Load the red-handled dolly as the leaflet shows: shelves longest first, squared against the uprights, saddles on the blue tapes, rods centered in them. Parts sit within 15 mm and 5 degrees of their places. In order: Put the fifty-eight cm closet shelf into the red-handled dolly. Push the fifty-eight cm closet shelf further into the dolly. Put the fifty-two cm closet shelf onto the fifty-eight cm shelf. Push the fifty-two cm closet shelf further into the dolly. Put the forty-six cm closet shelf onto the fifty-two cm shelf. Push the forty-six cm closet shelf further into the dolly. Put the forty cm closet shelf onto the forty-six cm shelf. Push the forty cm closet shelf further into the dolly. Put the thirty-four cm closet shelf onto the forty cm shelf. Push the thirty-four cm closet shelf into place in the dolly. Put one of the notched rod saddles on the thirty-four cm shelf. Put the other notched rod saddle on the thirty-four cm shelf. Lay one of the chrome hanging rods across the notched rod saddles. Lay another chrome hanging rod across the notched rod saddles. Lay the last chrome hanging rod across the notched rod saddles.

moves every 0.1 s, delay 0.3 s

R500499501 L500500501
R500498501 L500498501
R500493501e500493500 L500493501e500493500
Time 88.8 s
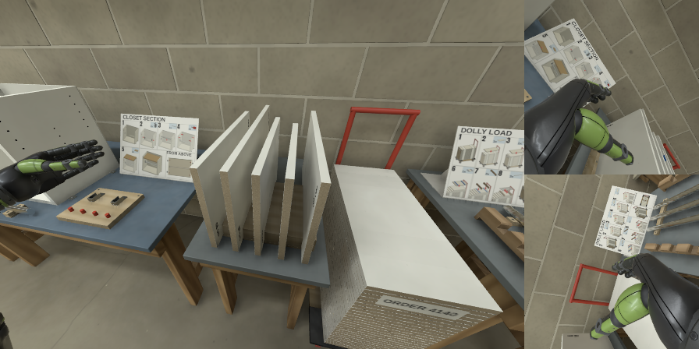C535 R642541300464491593587534537096t515488623i521606624m504606625r487607622l472604602e611607228 L396545345587493548548495413096t515512623i521394624m504394625r487393622l472396602e390608260 E498535

R499486500e499486500 L499486501e500485499
R499479501e500480500 L499480500e500480500
R500475501e503477501 L499476500e498477501
R500475501e503476500 L500475501e498477501
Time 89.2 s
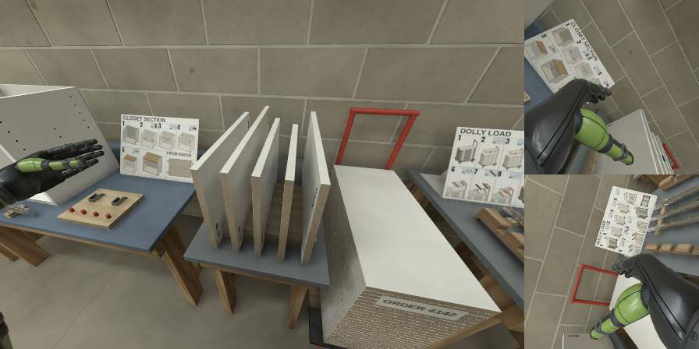C535 R642541300464491593587534537096t515488623i521606624m504606625r487607622l472604602e611607228 L396545345587493548548495413096t515512623i521394624m504394625r487393622l472396602e390609260 E498535

R500476500e502478500 L500477501e499478501
R499478501e501479500 L500479501e500479501
R499480501e500480500 L499480501e500480500
R500480501e499481500 L499480501e500480500
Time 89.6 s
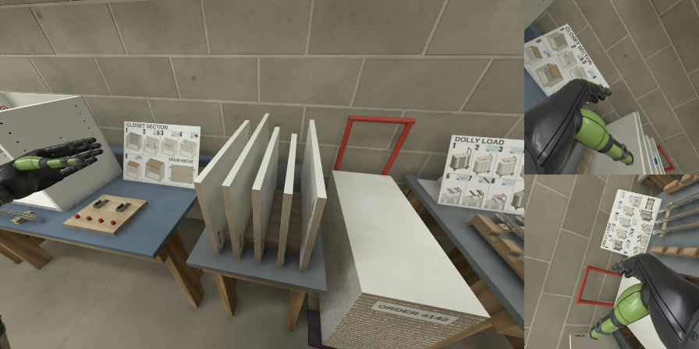C535 R642539300464491593587533537096t515488623i521606624m504606625r487607622l472604602e612605228 L396544345587493548548495413096t515512623i521394624m504394625r487393622l472396602e390607260 E498535

R500480500e499481500 L500480500e501480500
R500480500e499480500 L500480500e501480500
R499480500e499480500 L500480500e500480499
R499479501e500480500 L499480501e500480500
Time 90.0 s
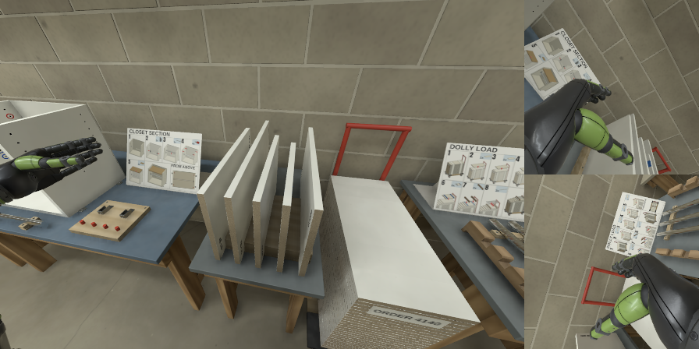C535 R642539300464491593587534537096t515488623i521606624m504606625r487607622l472604602e612605228 L396544345587493548548495413096t515512623i521394624m504394625r487393622l472396602e390607260 E498535

R500480501e500480500 L499480501e500480500
R500484501e497483499 L500484501e502483499
R500490500e496489499 L500491500e503489498
hold
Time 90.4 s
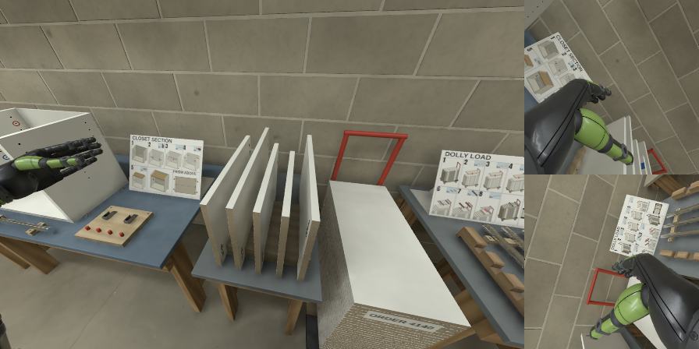C535 R642540300464491593587533537096t515488623i521606624m504606625r487607622l472604602e612605228 L396544345587493548548495413096t515512623i521394624m504394625r487393622l472396602e390607260 E498535

hold
hold
hold
hold
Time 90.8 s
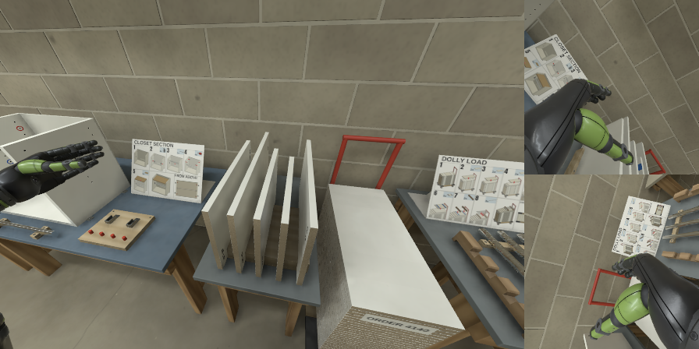C535 R642541300464491593587534537096t515488623i521606624m504606625r487607622l472604602e610607228 L396546344587493549548495413096t515512623i521394624m504394625r487393622l472396602e391609259 E498535

E507503
E529513
E557527
E578537
E580538
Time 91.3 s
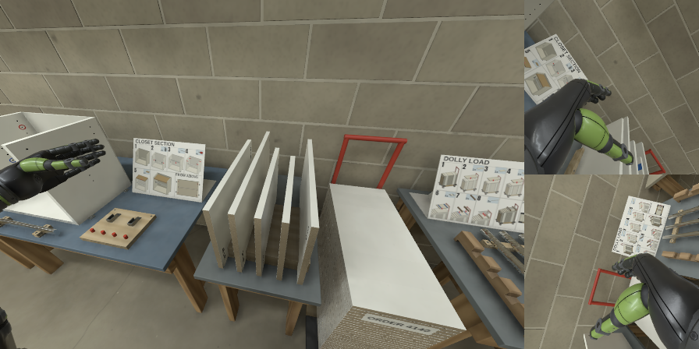C536 R645541295467491594588534534096t515488623i521606624m504606625r487607622l472604602e610606224 L400545348589493545545495411096t515512623i521394624m504394625r487393622l472396602e392608263 E500536

E560528
hold
hold
hold
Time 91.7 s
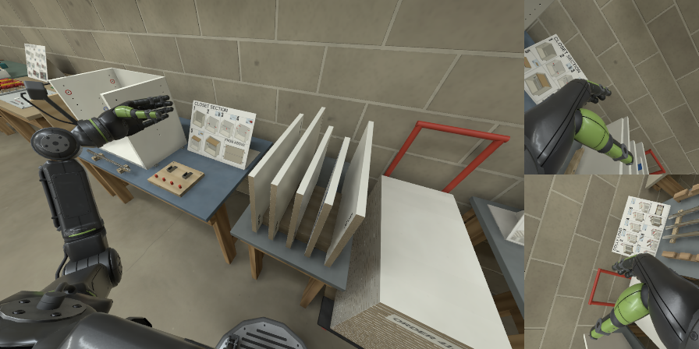C544 R657538248498491600594534505096t515488623i521606624m504606625r487607622l472604602e603604192 L441543375598493516515495401096t515512623i521394624m504394625r487393622l472396602e407605297 E518544

hold
hold
hold
R494498509501496498500t500502501i500498501m500498500r500498500l500498501 L507500505501499503500t500498501i500502501m500502500r500502500l500502501
R488496520501492495500t500512501i500488501m500488500r500488500l500491505 L516500511502497507500t500489501i500512501m500512500r500512500l500509505
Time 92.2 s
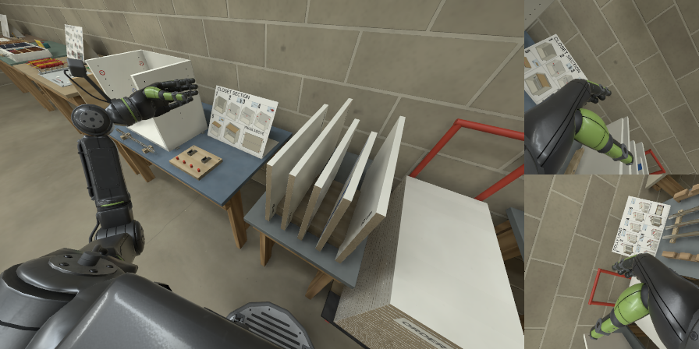C546 R658538241503491600594534500096t515488623i521606624m504606625r487607622l472604602e600603187 L448542377599493511510495401096t515512623i521394624m504394625r487393622l472396602e410605301 E521546

R481493531502487493500t500511501l500492504 L525500518503495511500r500512500l500508504
R476491538503484491500t500513500i500488500m500488500r500489500l500493503 L531501523504494514500t500487500i500512500m500512500r500512500l500507503
R473489540504483490500t500511500i500489500m500488500r500488500l501489503 L532501522506494515500t500488500i500511500m500512500r500512500l501511503
R470488539504483489500t500511500i500489500m500488500r500488500l500494502 L529499520507494514500t500488500i500511500m500512500r500512500l500506502
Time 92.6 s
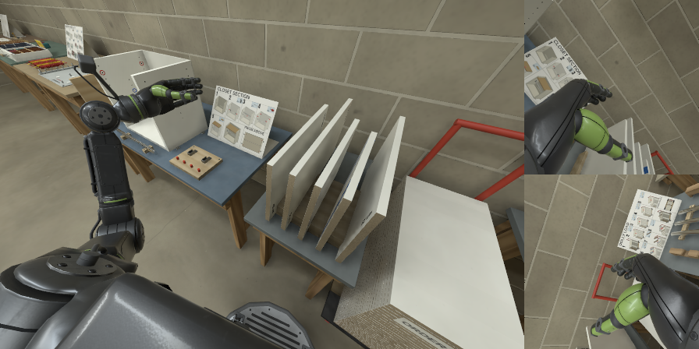C546 R652536249491490599595527512083t515497624i521595626m504597625r488597622l472598606e601604189 L455543382599502515515499401084t515503624i521405626m504403625r487403622l472402606e410603304 E521546

R468485537504483488500t500510500i500495500m500497500r500493500l500495501 L527498517508494514500t500490500i500505500m500503500r500507500l500505501
R467483536505484487500t500504500i500497500m500496500r500497500l499500499 L526498515509494514500t500496500i500503500m500504500r500503500l499500499
R465482534506485487500t500509500i500495500m500497500r500499500l499500499 L524498513510495514500t500491500i500505500m500503500r500501500l499500499
R462481532506486486500t501518498i500489499m500493499l499502498 L522498512510496513500t501482498i500510499m500507499l499498498
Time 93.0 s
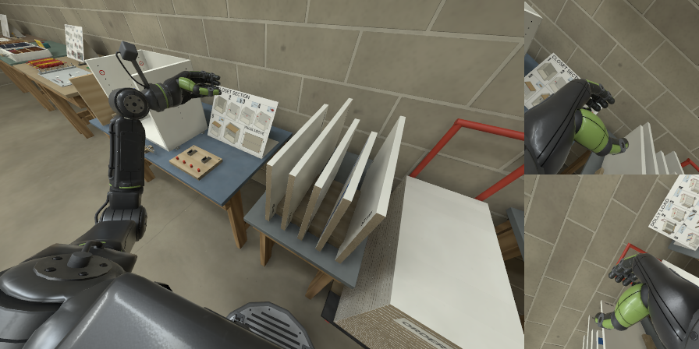C546 R638531265464488592592510537059t515510624i521583625m504585625r488584622l473584610e604604195 L468544391595521524521513403058t515490624i521417625m504416625r488416622l473416610e412597311 E521546

R460479531507487485500t500499500i500500499m500499500r500499500l499502499 L521497511511496513500t500502500i500500499m500501500l499498499
R459478530507488485500i500504500l499503499 L520497510511496513500i500496500l499497499
R458478528507489485500l500502499 L519499508511497513500l500498499
R457478526508489484500 L519499507512498512500
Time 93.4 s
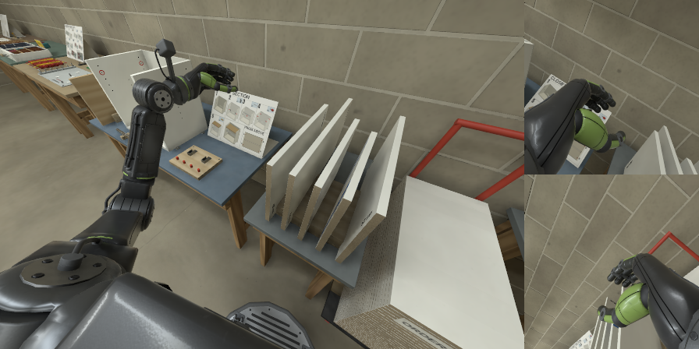C546 R621523280442490581582487556040t516523624i521576625m504580625r488583622l473583610e609601201 L478543397587536534523533408040t516477624i521423625m504420625r488417622l473417610e416594317 E521546

R455478525509491484500t500498500 L518500507512499512500t500501500
R454478525509492483500 L517501506511500513500
R452479524509494483500 L516502505511500513500
R452479523510495483500 L515502505512500512500
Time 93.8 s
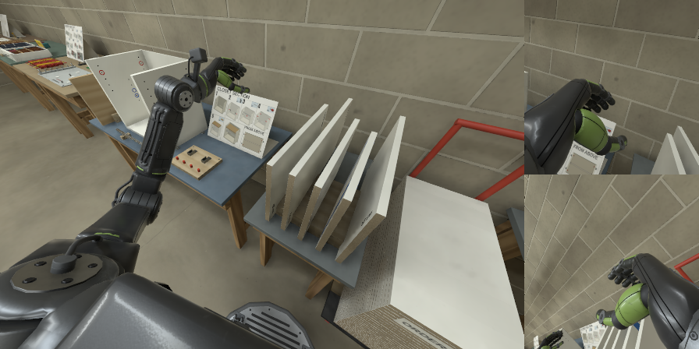C546 R602514292428497570566462566055t515512624i521582625m504582625r488583622l473585609e616593208 L486544401578545544517552416056t515489624i521418625m504418625r488417622l473415609e420592320 E521546

R452481521510496482500 L515504504512501512500
R453483520511498482500e513468525 L514505504511502513500
R453486520511499483500e507480538 L513508505511502513500
R453487521511499483500e500487552 L512510505511502513500
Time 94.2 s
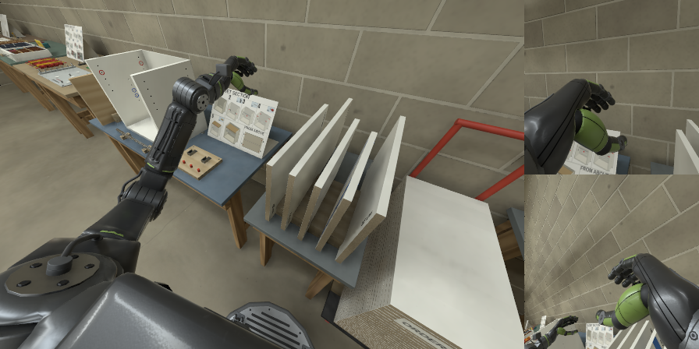C546 R584507301423506564549441564056t515511624i521582625m504582625r488583622l473585609e623583213 L492545404570550551507566425056t515489624i521418625m504418625r488417622l473415609e422591321 E521546

R452490521511499483500 L511511505510503513500
R452493520512500482500 L510512505510503513500
R452496519512500482500 L509514505510504513500
R452499519511499482500 L507516505509504514500
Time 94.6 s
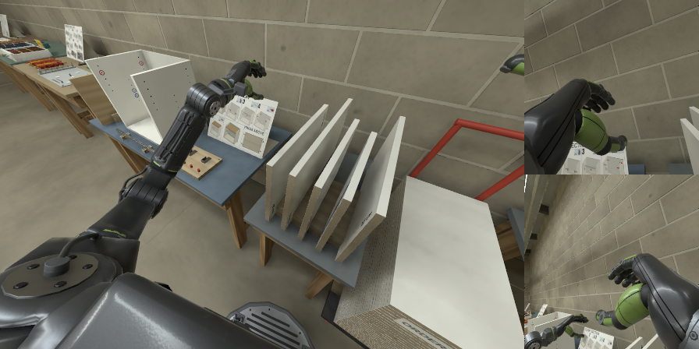C546 R561502312425518564526419553056t515511624i521582625m504582625r488583622l473585609e625572234 L498550407559555558487578439056t515489624i521418625m504418625r488417622l473415609e422589322 E521546

R451503519510499482500 L505517507509504514500
R451506520509499482500 L504519508509504514500
R451510520509498481500 L500521509508504514500
R451514519508497481500 L497520510508504514500
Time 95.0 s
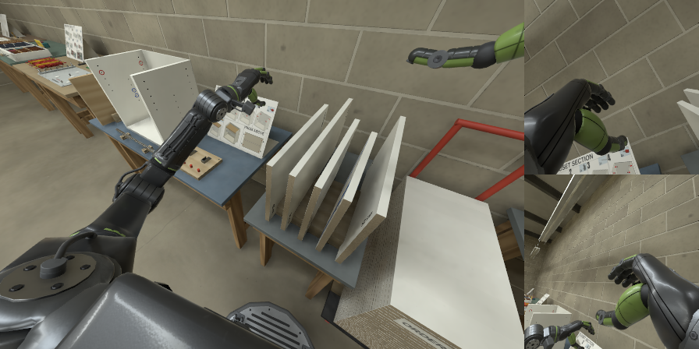C546 R540502321430528566501408539056t515511624i521582625m504582625r488583622l473585609e619568255 L502558410551558563467581452056t515489624i521418625m504418625r488417622l473415609e419585323 E521546

R452518518507497481500 L493519511508503515500
R453521518506497481500 L491517512507503515500
R455524517505497480500 L488514512506503515500
R457526515504497480500 L487511511505502516500
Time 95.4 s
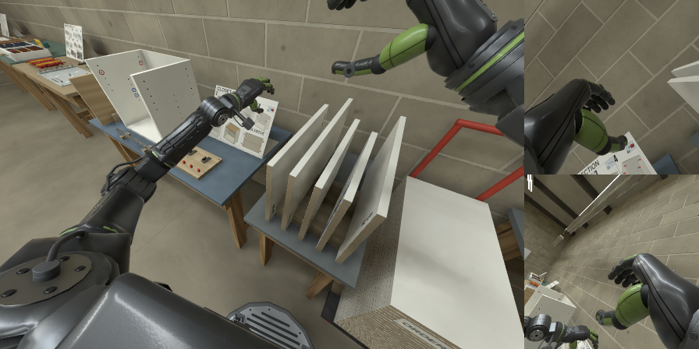C546 R519509330437539567472408528056t515511624i521582625m504582625r488583622l473585609e610562270 L501567415541560568447577464056t515489624i521418625m504418625r488417622l473415609e415579324 E521546

R460528514504497480500 L487507508504502517500
R464530513503497480500 L488503505503503517500
R468532512502497480500 L490499502502505516500e496472504
R470533511502497480500e481478513 L491497499502506516500
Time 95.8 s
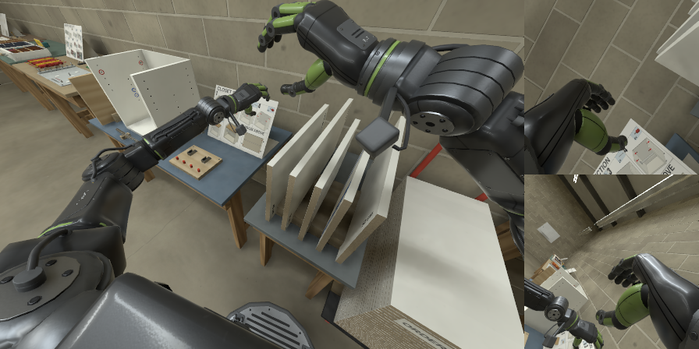C546 R500522337448552568444419520056t515511624i521582625m504582625r488583622l473585609e601554280 L495573420529563572429564472056t515489624i521418625m504418625r488417622l473415609e412569325 E521546

R473533511502497480500 L492494496502506516500
R475533510502497480500 L494494493501507516500
R480533510502497480500 L494493491500508516500
R485532509502497480500 L493492490500509515500
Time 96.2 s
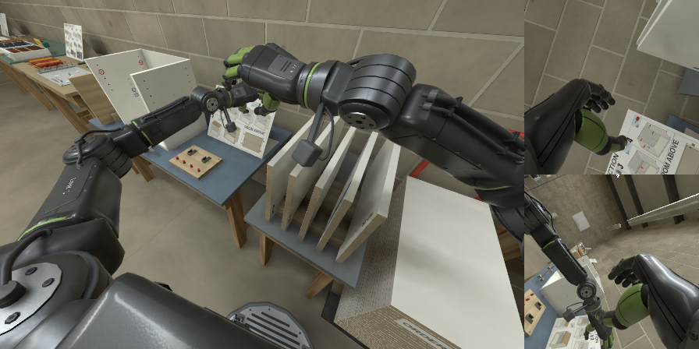C546 R487537343463564567421440514056t515511624i521582625m504582625r488583622l473585609e593544286 L490573421519567572413546480056t515489624i521418625m504418625r488417622l473415609e410559326 E521546

R488531509502497480500 L492491489501509515500
R490531509502498479500 L492491487501509515500
R493529509501498479500 L491490486500509515500
R496527509501498480500 L490491485499508514500
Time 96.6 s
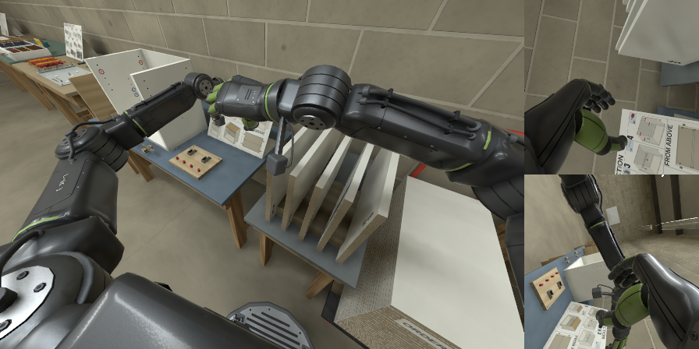C546 R480550347479570568408463510056t515511624i521582625m504582625r488583622l473585609e585539289 L487571418513569571404527491056t515489624i521418625m504418625r488417622l473415609e410556327 E521546

R498521507501498484500 L492493487499507511500
R499515504501499489500 L495494491499505509500
R500507501501500495500 L498496495
L501497497500501501500
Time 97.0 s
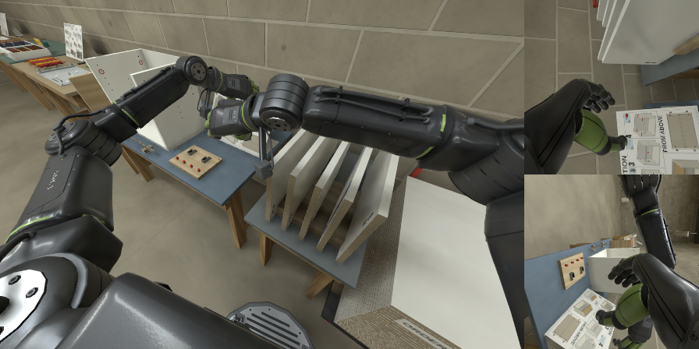C546 R478564353500572569400495506056t515511624i521582625m504582625r488583622l473585609e573533293 L482567412507572570400504505056t515489624i521418625m504418625r488417622l473415609e409551326 E521546

R501499498500500500500 L501499498
hold
hold
hold
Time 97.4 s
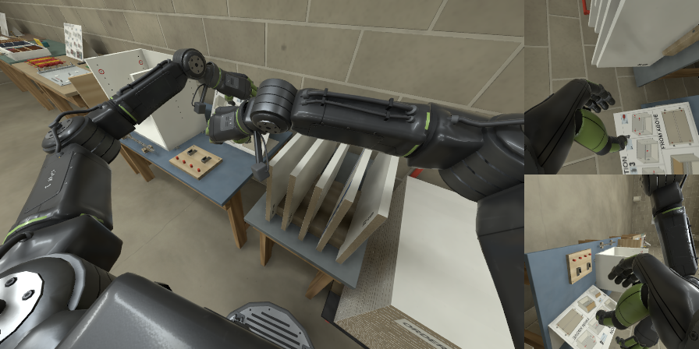C546 R478566353504572570400500506056t515511624i521582625m504582625r488583622l473585609e571532293 L482566411505572569400500507056t515489624i521418625m504418625r488417622l473415609e409550326 E521546

L501498498
R501498497
L501497498
hold
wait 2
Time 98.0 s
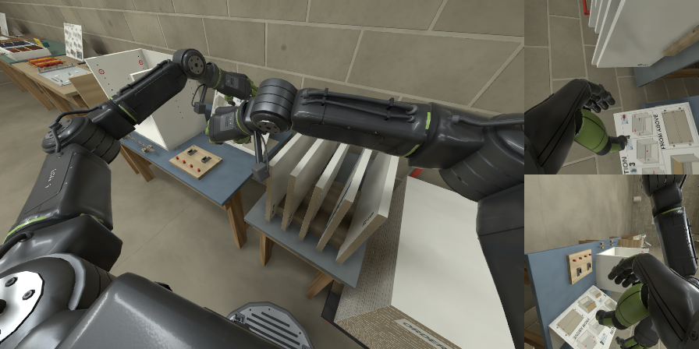C546 R478566353504572569400500506056t515511624i521582625m504582625r488583622l473585609e572532293 L481566411505572569400500507056t515489624i521418625m504418625r488417622l473415609e409550326 E521546

B501501497
B503503487
B506506473
B509509459
B512511447
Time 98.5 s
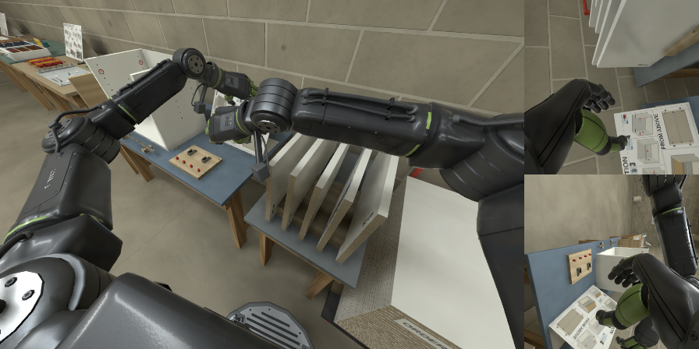C546 R478566353504572569400500506056t515511624i521582625m504582625r488583622l473585609e572532293 L481566411505572569400501507056t515489624i521418625m504418625r488417622l473415609e410550328 E521546

B514513438
B515515432
B516516428
B517515427
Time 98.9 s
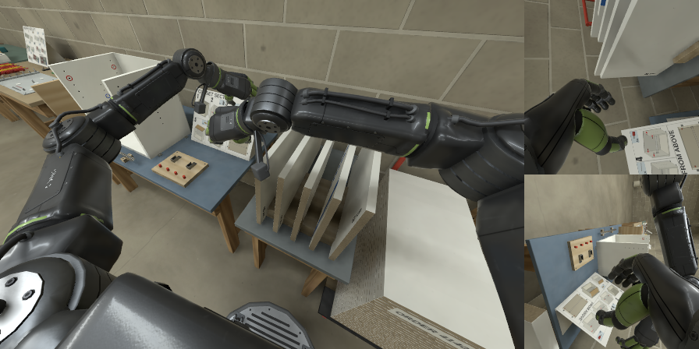C546 R478566353504572569400500506056t515511624i521582625m504582625r488583622l473585609e573532292 L482566411506572569400501507056t515489624i521418625m504418625r488417622l473415609e412550330 E521546

B516515429
B515514434
B513512441
B511510452
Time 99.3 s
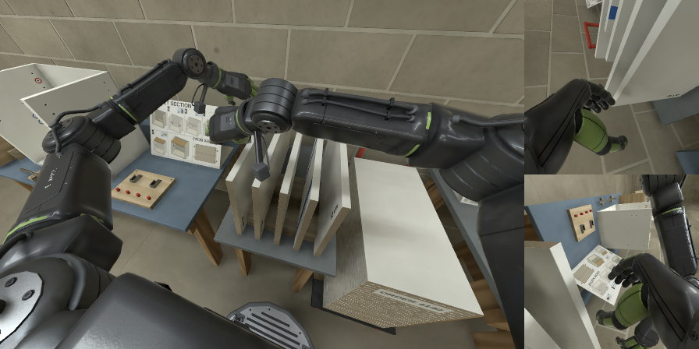C546 R479566353504572569400500506056t515511624i521582625m504582625r488583622l473585609e573532292 L482566411506572569400501507056t515489624i521418625m504418625r488417622l473415609e412550330 E521546

B508508464
B505505478
B502502491
hold
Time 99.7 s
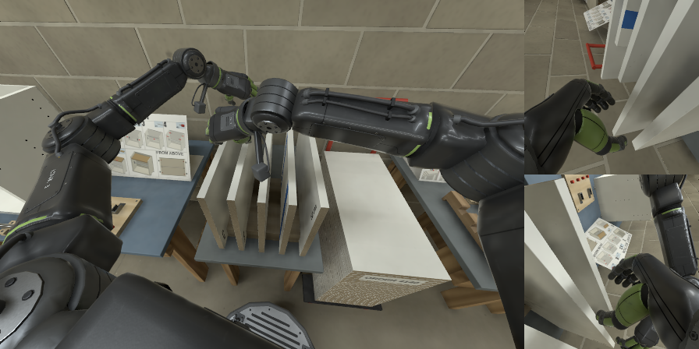C546 R478566353504572569400500506056t515511624i521582625m504582625r488583622l473585609e572532292 L482566410505572569400500507056t515489624i521418625m504418625r488417622l473415609e410550327 E521546

hold
hold
hold
hold
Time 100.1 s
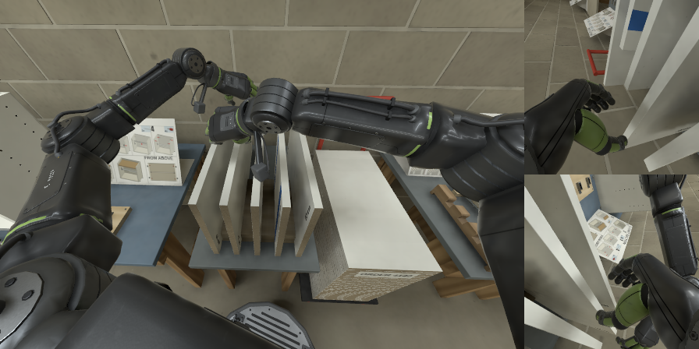C546 R478566353504572569400500506056t515511624i521582625m504582625r488583622l473585609e572532293 L481566410505572569400500507056t515489624i521418625m504418625r488417622l473415609e409550326 E521546

hold
hold
R501500498t500501500i500499500m500499500r500499500l500499500 L501499498t500499500i500501500m500501500r500501500l500501500
R501504498t500511500i500489500m500489500r500489500l500489500 L500504498t500489500i500511500m500511500r500511500l500511500
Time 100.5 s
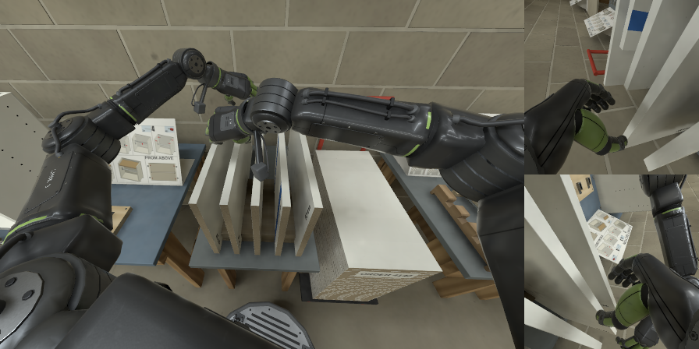C546 R478566353504572569400500506056t515511624i521582625m504582625r488583622l473585609e572532293 L482566411505572569400501507056t515489624i521418625m504418625r488417622l473415609e409550326 E521546

R501511498t500509500i500496500m500498500r500494500l500494500 L500511497t500491500i500504500m500502500r500506500l500506500
R501519497500499500500t500503500i500497500m500496500l500497500 L500520497500499500500t500497500i500503500m500504500l500503500
R501525497t500503500i500496500m500496500r500496500l500496500 L500526497t500497500i500504500m500504500r500504500l500504500
R501529497t500507498i500494499m500496499 L500529497t500493499i500506499m500504499
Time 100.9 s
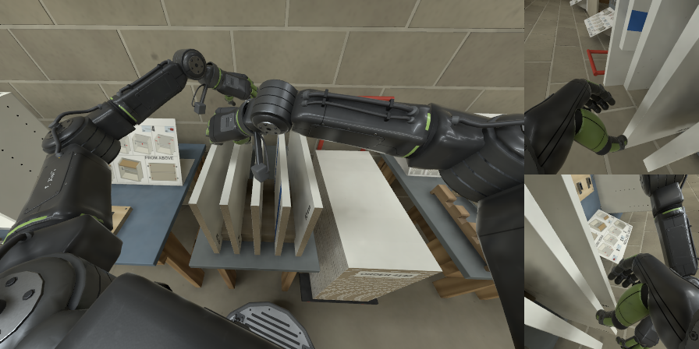C546 R478568353504572569400500506045t515516625i521577626m504577626r488578622l473579609e572534293 L481568410505572569400501507046t515484624i521423626m504423626r488422622l473421609e408551326 E521546

R501529498t502521495i500488498m500494498l500496500 L501528498t501479495i500512498m500506498l500504500
R501522499t500503500i500498500m500498500 L501522499t500496500i500502500m500502500
R501515499t501509498i500494499m500495499 L501515499t501491498i500506499m500505500
R501507498t499490503i500504501m500500501 L501507498t500511502i500496501m500500501
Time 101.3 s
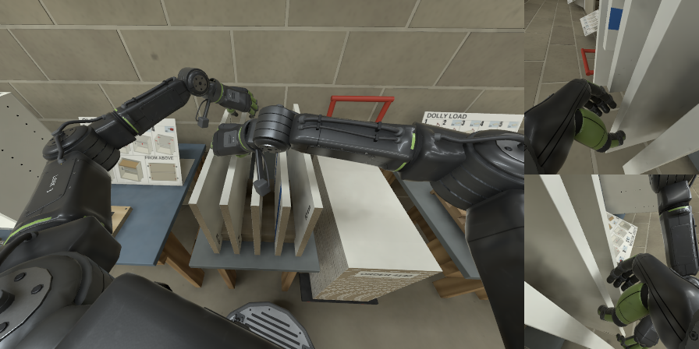C546 R479580352503572569400500505034t515523624i521572625m504573625r488572622l473574609e573541294 L481580410505572569400501506034t515477624i521428625m504427625r488427622l473426609e407556325 E521546

Lt500508502
Lt499509502
Rt500497500 Lt500503500
hold
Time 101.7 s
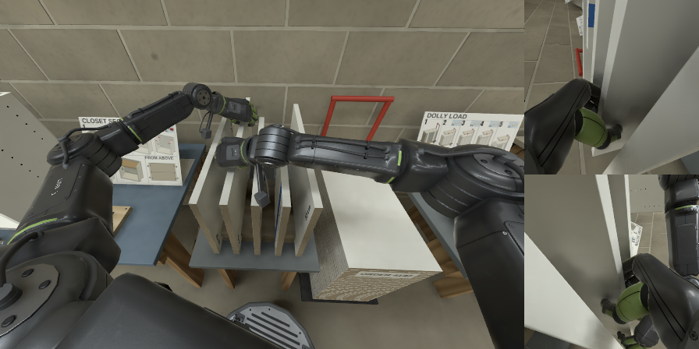C546 R479586352503572569400500505026t515528623i521568625m504570625r488572622l473574609e573544294 L481586410505572569400501507027t515473623i521432625m504430625r488428622l473426609e406558324 E521546

R500499499
hold
hold
Rt500505500i500496500m500495500r500494500l500495500 Lt500496500i500504500m500505500r500505500l500505500
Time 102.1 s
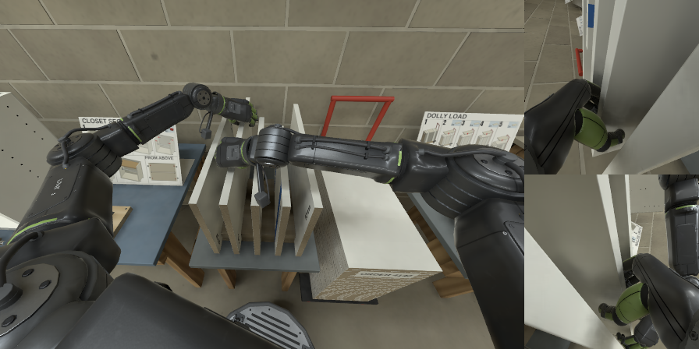C546 R479586352503572569400500505033t515522624i521571625m504571625r488572622l473574609e573544294 L481586410505572569400501507034t515478624i521429625m504429625r488428622l473426609e406558324 E521546

hold
Ri500496500m500495500r500494500 Li500504500m500505500r500505500
Rt500504500i500496500m500495500r500494500l500495500 Lt500497500i500504500m500505500r500505500l500505500
Rt500503500i500496500m500495500r500494500l500495500 Lt500497500i500504500m500505500r500505500l500505500
Rt500504500i500495500m500495500r500499500l500495500 Li500504500m500505500r500505500l500505500
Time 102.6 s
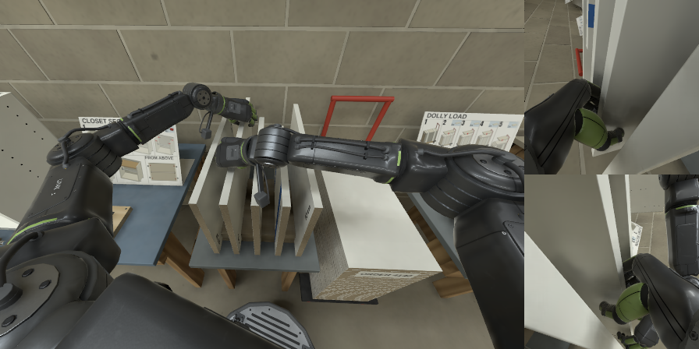C546 R479586352503572569400500505025t515527624i521567625m504566625r488566622l473569609e573544294 L481586410505572569400501507027t515475624i521432625m504434625r488433622l472431609e406558324 E521546

Rt500504500i500495500m500495500l500495500 Lt500497500i500505500m500501500r500505500l500505500
Rt500504500i500495500m500501500l500495500 Lt500497500i500505500m500499500r500506500l500506500
Rt500503499i500498499m500498499r500498499l500495500 Lt500496500i500505500r500503500l500506500
Rt501515495i500492497m500494497r500497499 Lt500501500i500501500m500501500
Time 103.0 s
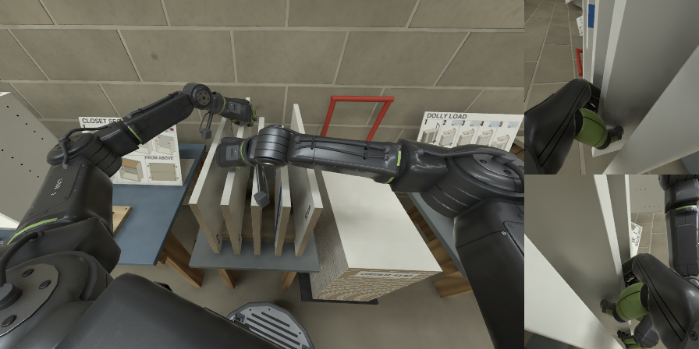C546 R478586352503572569400500505017t515530624i521563625m504562626r488563622l472564609e573544294 L481586410505572569400501507019t515472624i521437625m504438625r488438622l472436609e406558324 E521546

Rt503527489i499485494m500490496r500496499 Lt501489497i500505498m500504499r500503499
Rt503531486i499482493m501489495r500496499 Lt502477492i499511495m500508497r500505498
Rm501488495r501495499l500499500 Lt503467486i499517493m500509496r501506498
Lt503469487
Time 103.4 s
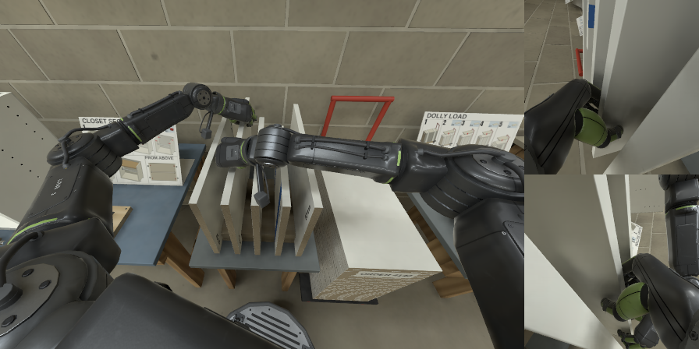C546 R479586352503572569400500505014t515533624i521562625m504562625r487563622l472559609e573544295 L482586410505572569400501507017t516471624i521440626m504438625r487440622l472442609e406558324 E521546

R501498498 L501497498t503469487i499517494m501508497r501506498
R501496498r500495498 L501495498i499517493
R501490498 L501490499
R501481498 L501481499501499500500r501507497
R500468497e499481498 L501467497
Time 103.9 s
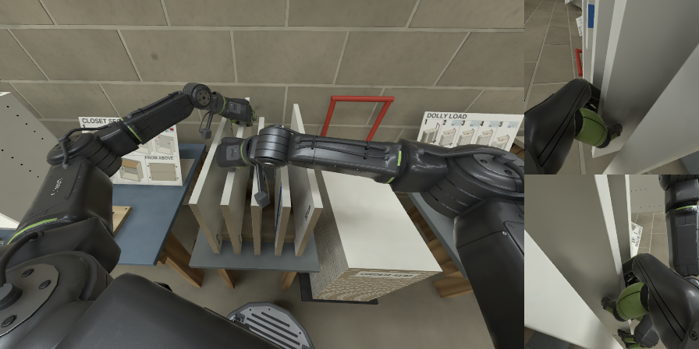C546 R479586352503572569400500504013t515534624i521562625m504562625r488562622l472558609e573544294 L481586410505572569400500507013t515468624i520440625m504440625r488440622l472442609e406558324 E521546

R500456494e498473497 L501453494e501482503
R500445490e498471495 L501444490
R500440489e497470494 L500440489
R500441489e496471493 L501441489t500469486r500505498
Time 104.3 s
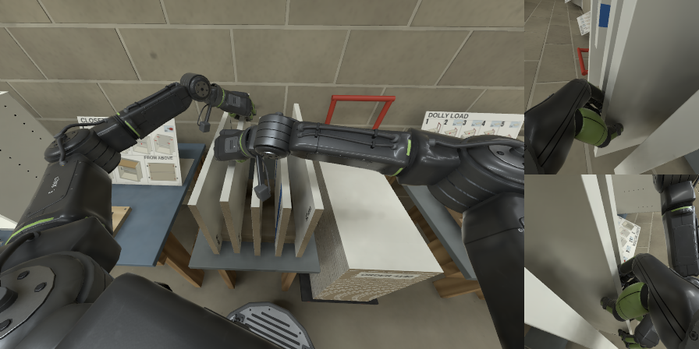C546 R479576351503572569400500504013t517533624i522561625m504562625r487562621l472558609e573537292 L481576409504572569400500506013t518468624i520440625m505440625r488440622l472442609e407553323 E521546

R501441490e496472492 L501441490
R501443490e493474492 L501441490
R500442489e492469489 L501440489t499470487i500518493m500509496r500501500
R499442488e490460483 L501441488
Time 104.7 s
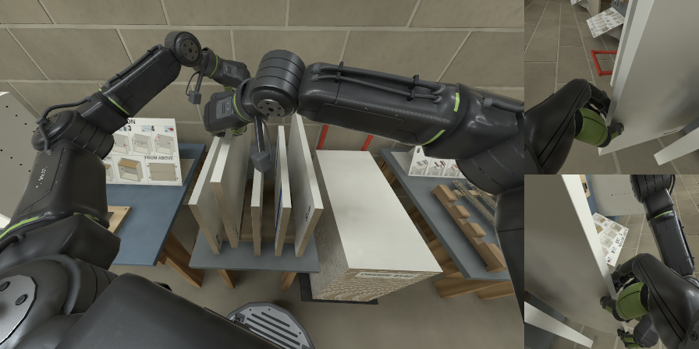C546 R479552348503572569400500505013t518534624i522562625m504562626r488558620l472558609e572524290 L481552406504572569400500506013t518468624i520440625m505440625r488443621l472442609e409544325 E521546

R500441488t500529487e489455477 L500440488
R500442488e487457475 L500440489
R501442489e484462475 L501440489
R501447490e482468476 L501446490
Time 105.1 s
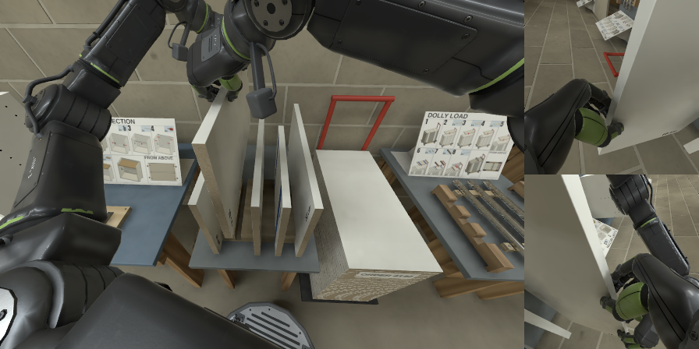C546 R478531345503572569400500505013t518534624i522562625m504562626r488558620l472558609e570513285 L481531403504572569400500506013t518468624i522440625m505439625r488443621l472442609e413536326 E521546

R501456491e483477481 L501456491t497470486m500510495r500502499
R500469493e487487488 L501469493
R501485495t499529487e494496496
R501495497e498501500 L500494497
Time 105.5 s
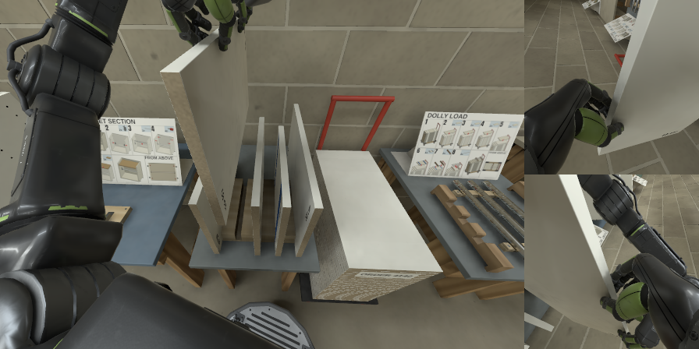C546 R478507342504572569400500505013t517534624i521561625m504562626r488558620l472558609e562494272 L481507400505572569400500506013t518468624i523440625m505440625r488443621l472442609e423520326 E521546

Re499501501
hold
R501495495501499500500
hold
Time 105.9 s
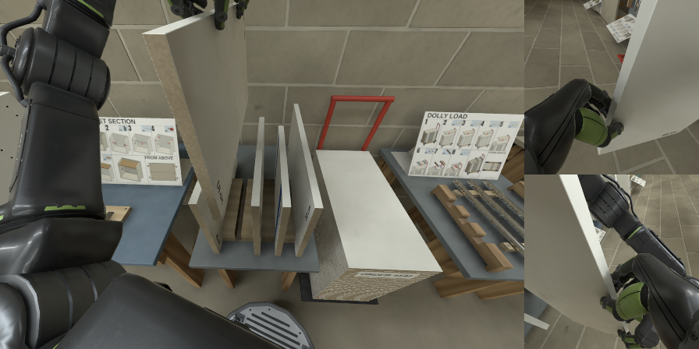C546 R478505342504572569400500505013t517534624i521562625m504562626r488558620l472558609e561492271 L481504399504572569400500506013t518468624i523440625m505439625r488445620l472442609e425518325 E521546

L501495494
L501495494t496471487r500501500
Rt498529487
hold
